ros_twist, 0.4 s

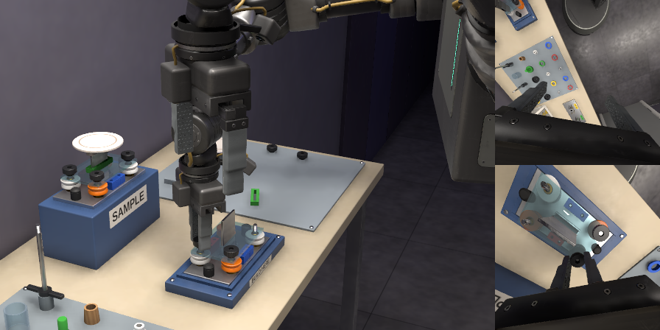R 514 -36 73, 0 0 -100, -58 81 0, 25. L 419 360 400, 0 0 -100, -61 79 0, 110. Camera 267 1093 728, 13 -90 -41, -99 -15 1

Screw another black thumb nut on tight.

right_twist: {linear: {x: 0.000, y: 0.001, z: -0.001}, angular: {x: 0.00, y: 0.00, z: 0.41}}
right_gripper: {position: 0.040}
left_twist: {linear: {x: 0.000, y: 0.000, z: 0.000}, angular: {x: 0.00, y: 0.00, z: 0.00}}
left_gripper: {position: 0.110}
